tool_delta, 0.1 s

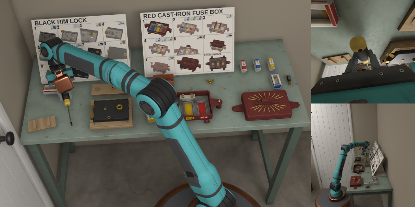R -453 1464 1208, 13 87 -47, 96 0 27, 32. Camera 1521, -3 78 62, 100 4 0

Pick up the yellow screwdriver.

R492502487500500505468
